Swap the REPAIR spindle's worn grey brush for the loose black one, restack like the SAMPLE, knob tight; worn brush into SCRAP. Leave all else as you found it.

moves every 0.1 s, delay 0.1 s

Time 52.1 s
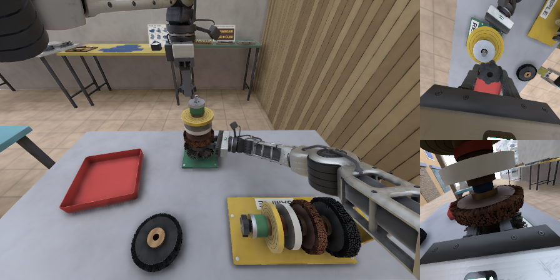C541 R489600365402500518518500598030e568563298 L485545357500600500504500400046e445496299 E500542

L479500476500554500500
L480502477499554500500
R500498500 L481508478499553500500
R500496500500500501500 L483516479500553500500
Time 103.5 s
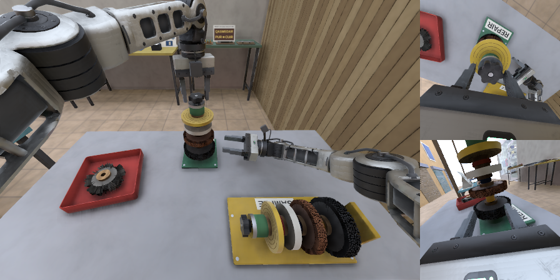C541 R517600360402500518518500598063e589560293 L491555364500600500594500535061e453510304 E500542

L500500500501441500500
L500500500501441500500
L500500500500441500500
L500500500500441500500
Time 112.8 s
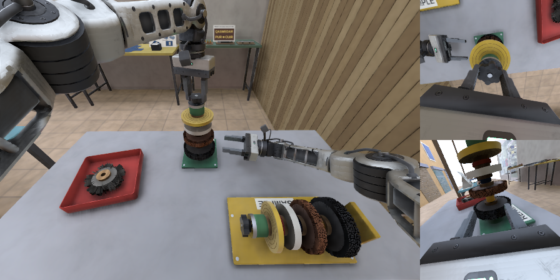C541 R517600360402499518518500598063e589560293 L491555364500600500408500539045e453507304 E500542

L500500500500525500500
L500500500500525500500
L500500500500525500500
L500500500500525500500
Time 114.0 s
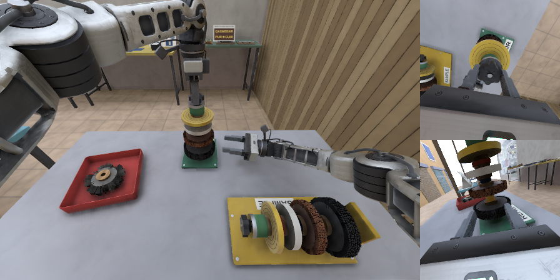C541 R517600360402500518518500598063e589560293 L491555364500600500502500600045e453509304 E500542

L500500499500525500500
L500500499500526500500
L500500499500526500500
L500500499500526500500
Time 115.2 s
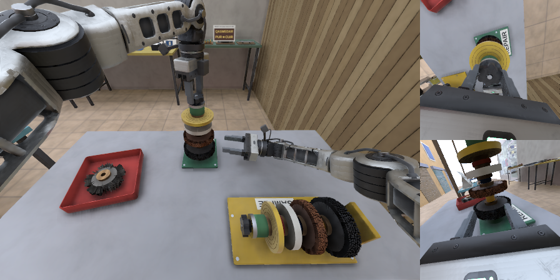C541 R517600360402500518518500598063e589560293 L491555365500600500549500587045e453510304 E500542

L502500498499510500500
L503500498
hold
hold
L500500500500500500500
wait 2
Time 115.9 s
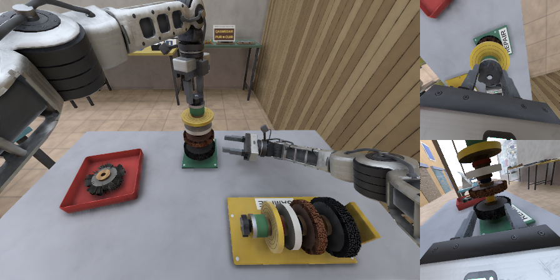C541 R517600360402500518518500598063e589560293 L490555365500600500554500584046e453510304 E500542

hold
L501500499500501500528
L502500498500503500500
L503499498499505499500
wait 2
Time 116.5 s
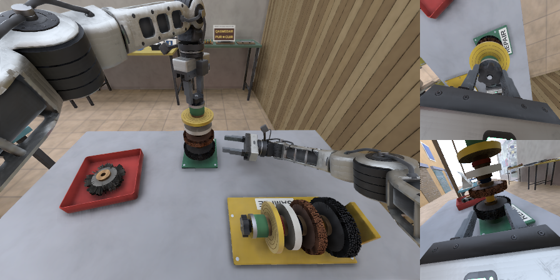C541 R517600360402500518518500598063e589560293 L490555365500600500555500584046e453510304 E500542

L503499498500504500500
hold
hold
hold
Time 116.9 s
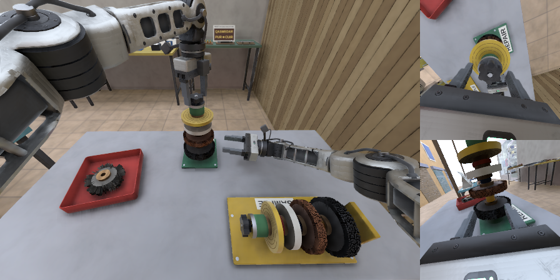C541 R517600360402499518518500598063e589560293 L491555365500600500558500582074e453510304 E500542

hold
L500499500
L500495500
L501488499
L501481499
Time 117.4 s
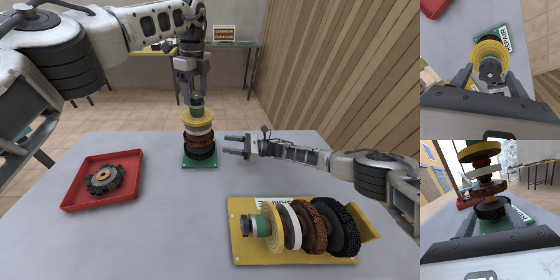C541 R517600360402500518518500598063e589560293 L491553365500600500558500582074e454509304 E500542

L501476499
L502473499
L502476499
L501483499
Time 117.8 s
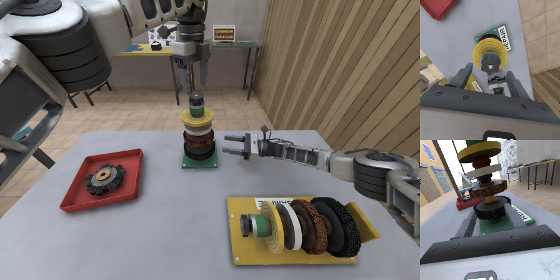C541 R517600360402500518518500598063e589560293 L492544364500600500558500582074e459506302 E500542

L500490500
hold
hold
hold
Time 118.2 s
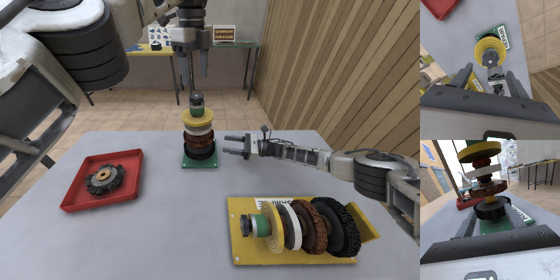C541 R517600360402499518518500598063e589560293 L492539364500600500558500582074e465505301 E500542

L500500500
hold
hold
hold
hold
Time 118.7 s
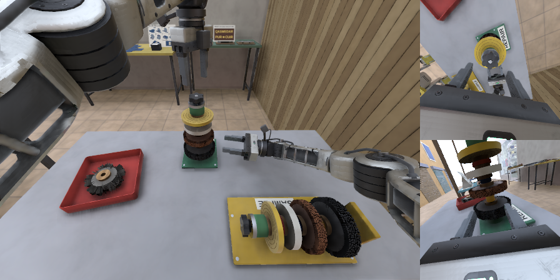C541 R517600360402500518518500598063e589560293 L492539364500600500558500582074e466505301 E500542

hold
hold
hold
hold
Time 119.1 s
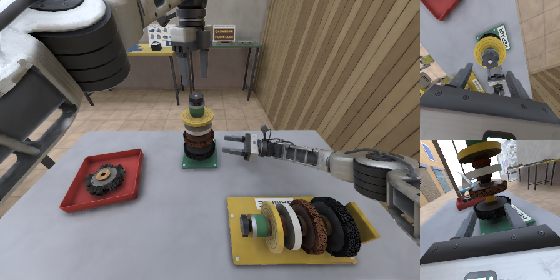C541 R517600360402500518518500598063e589560293 L492539364500600500558500582074e466505301 E500542

hold
hold
hold
hold
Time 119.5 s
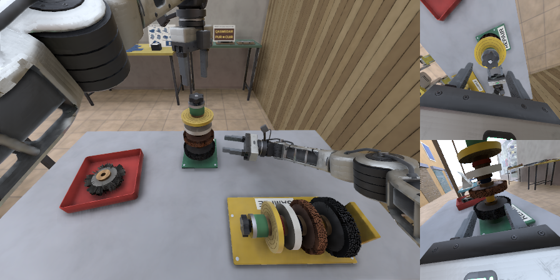C541 R517600360402500518518500598063e589560293 L492539364500600500558500582074e466505301 E500542

done
